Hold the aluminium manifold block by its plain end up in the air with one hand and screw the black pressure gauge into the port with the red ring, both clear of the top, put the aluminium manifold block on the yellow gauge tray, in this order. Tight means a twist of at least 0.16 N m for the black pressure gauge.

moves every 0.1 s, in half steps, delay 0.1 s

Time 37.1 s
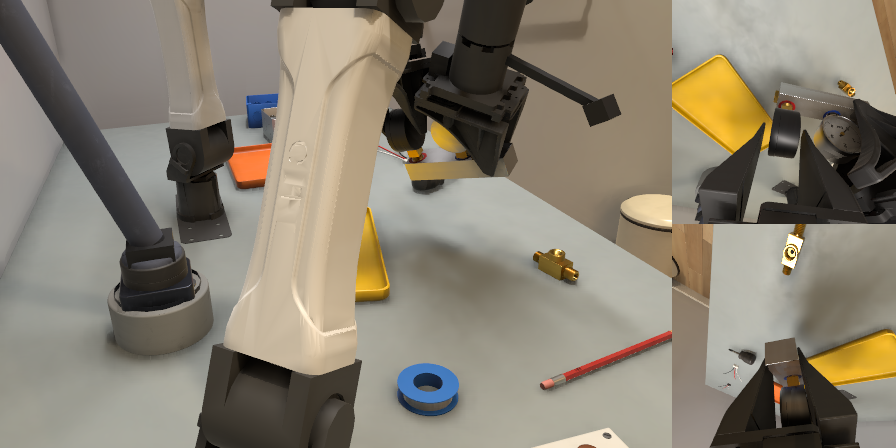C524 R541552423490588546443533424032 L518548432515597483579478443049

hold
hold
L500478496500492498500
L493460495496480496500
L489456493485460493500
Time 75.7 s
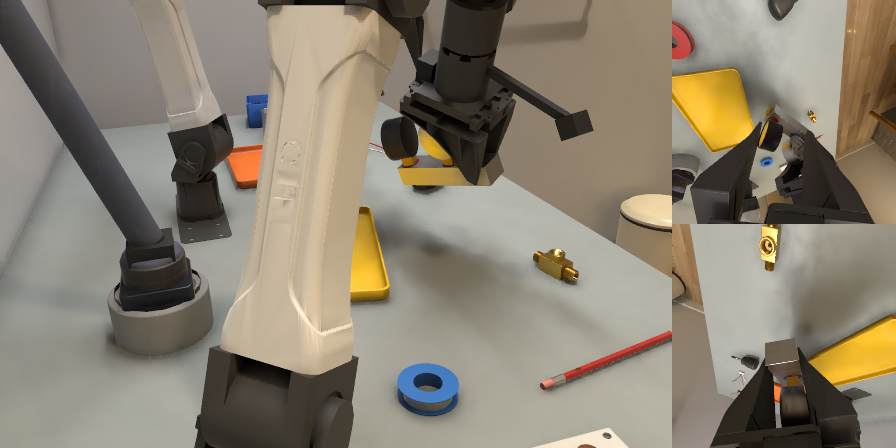C524 R535555423492588546430528434032 L519538455530592477593466487052

R401480521524544520500 L497514558495488494500
R403486521524542522500 L497508536495494494500
R405488518524540524500 L498504518
R405488516524540524500
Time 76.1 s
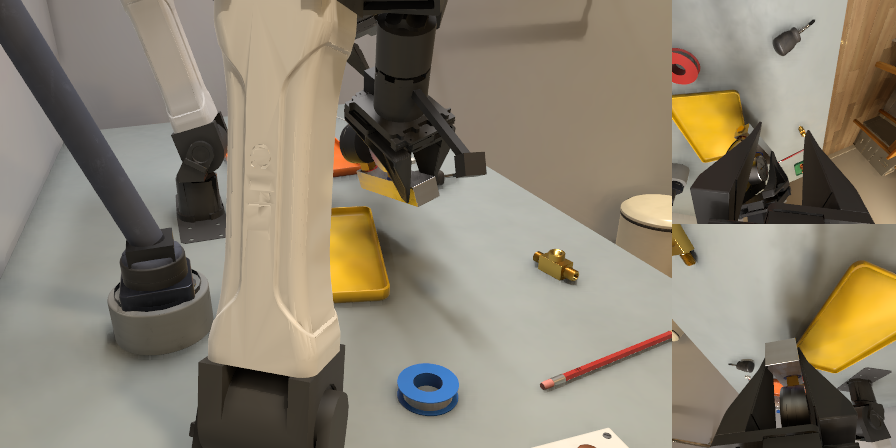C524 R516560422494586550411518458032 L519541467535591477593463496052

R407490514524540526500
R411494516526538526500
R429496520528532522500
R446494525525524516500
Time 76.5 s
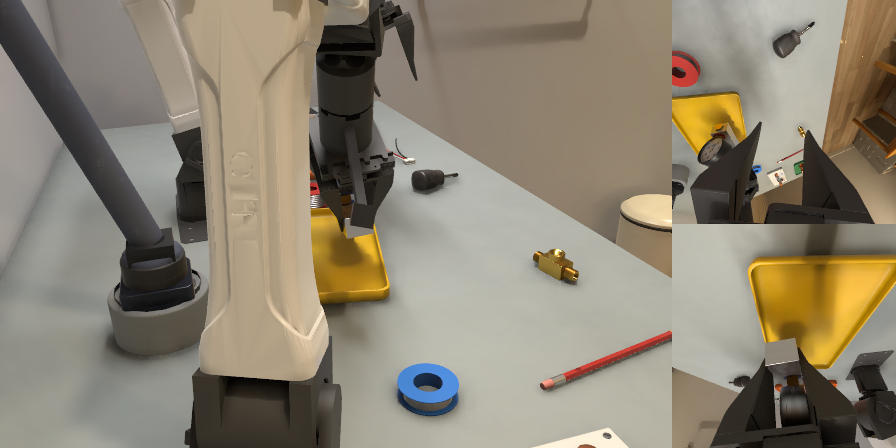C524 R497568419493585553401501486032 L519541468535591476593463496052

R468490529523514510500
R485486533522506504500
R493476539
R498468540
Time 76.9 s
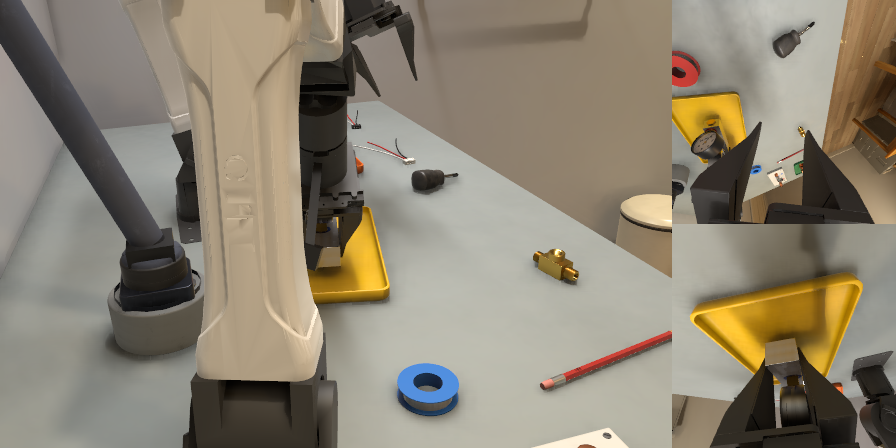C524 R490575417493584554400493498032 L519541468535591476593463496052

hold
hold
R497472538
R495482539522498502500
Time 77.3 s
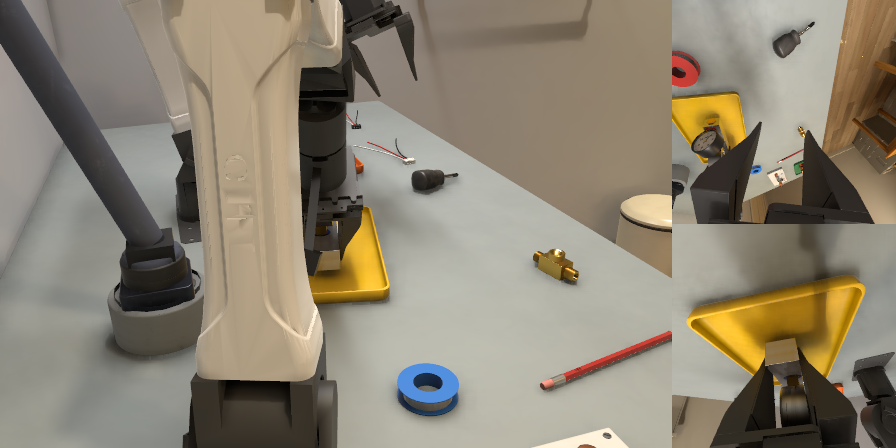C524 R490575417493584555400494498032 L519541468535591476593463496052

R495486539
R495488539
R499490532514500501500
R500496520510500501500
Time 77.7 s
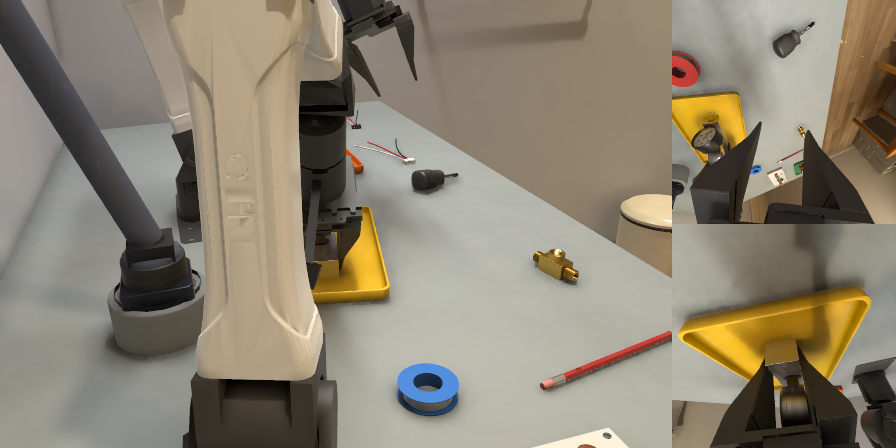C524 R489578417492583555400493497032 L519541468535591476593463496052

R498508504502500500500
R497518492494500501500
R501520488
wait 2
R499520488492500501524
R499520488
hold
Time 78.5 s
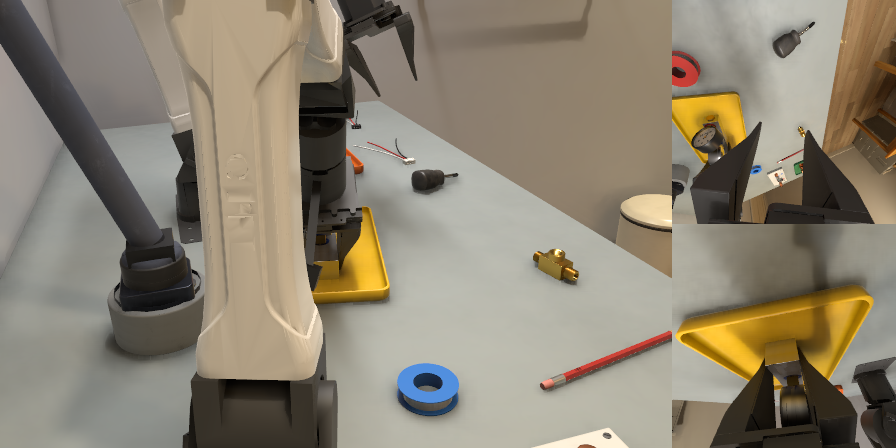C524 R489579417492583556400493497032 L519541468535591476593463496052

R499516488494500501500
R499512488
R501492490498500502500
R503466486500500502500
R504438476
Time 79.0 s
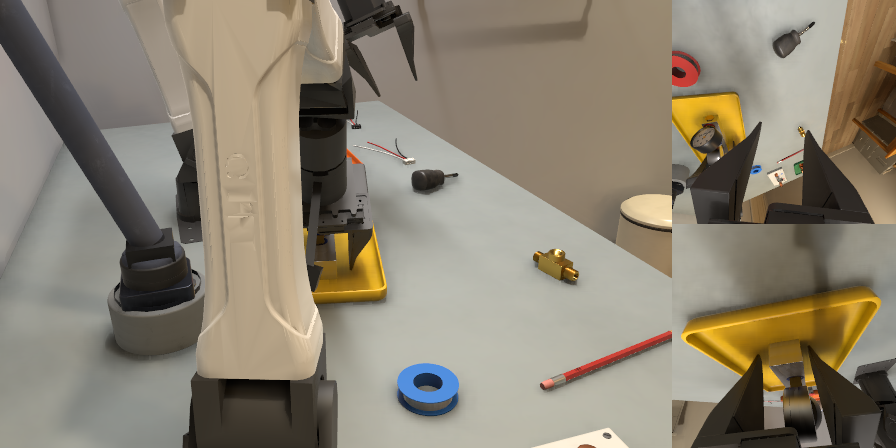C524 R490579417493583555400493498056 L519541468535591476593463496052

R506416471504500500500
R506406471
R505406469
R505414467
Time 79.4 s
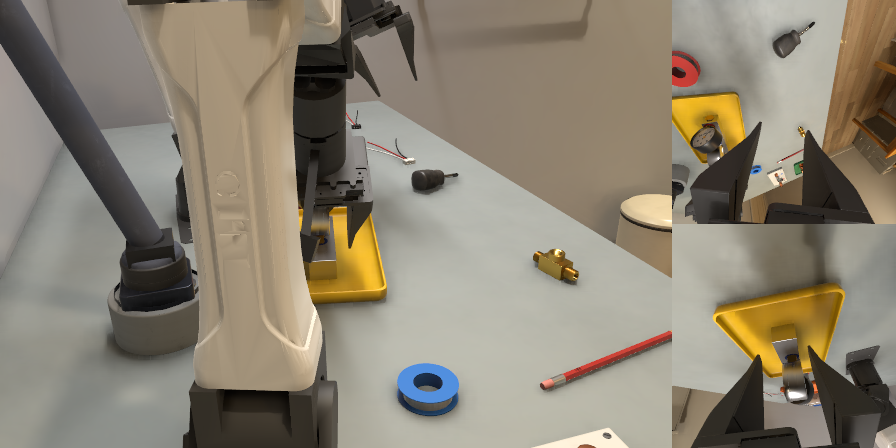C524 R490567410493583555400493498056 L519541468535591476593463496052

R503428470
R502446476
R501462486
R501476494
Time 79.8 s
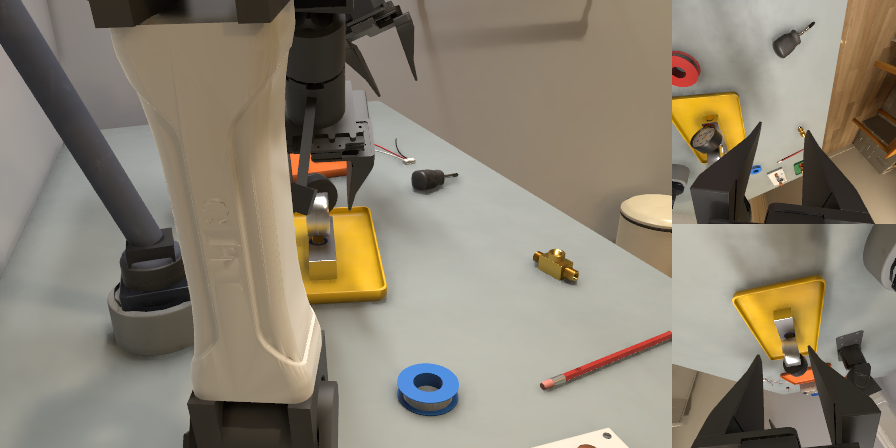C524 R491554405493583555400493498056 L519541468535591476593463496052

hold
hold
hold
hold
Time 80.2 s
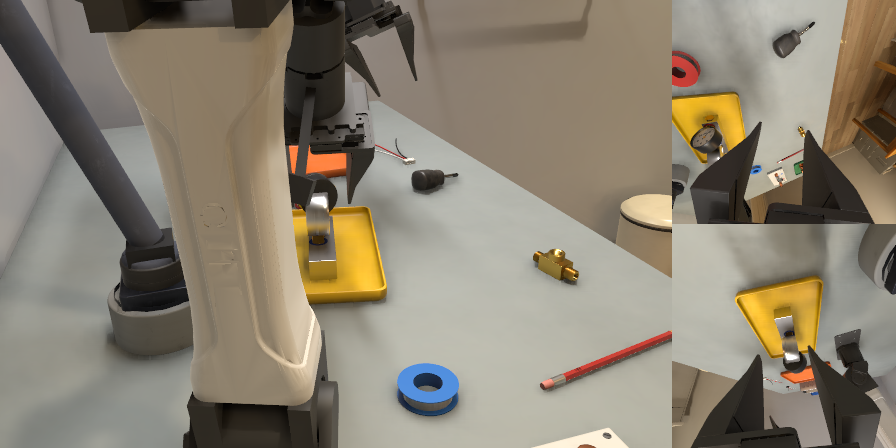C524 R491553404493583555400493498056 L519541468535591476593463496052

hold
hold
hold
hold
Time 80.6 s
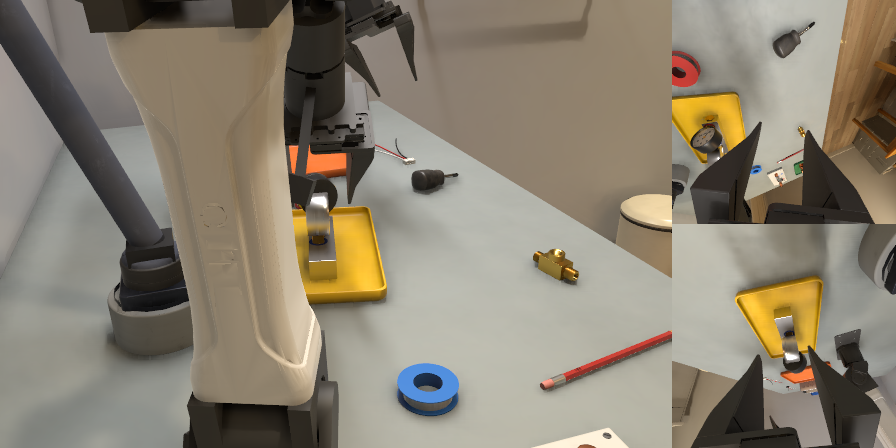C524 R491553404493583555400493498056 L519541468535591476593463496052

hold
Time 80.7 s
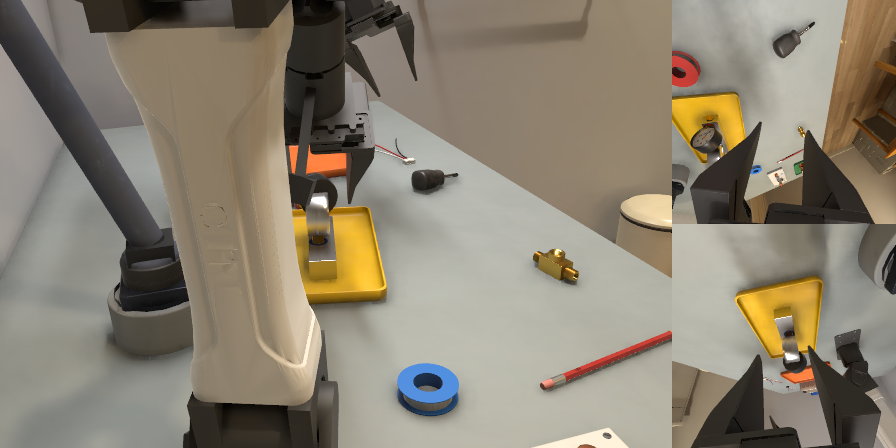C524 R491553404493583555400493498056 L519541468535591476593463496052

hold
hold
hold
hold
hold
hold
hold
hold
hold
hold
hold
L500498500500500498500
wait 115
R500490500
done
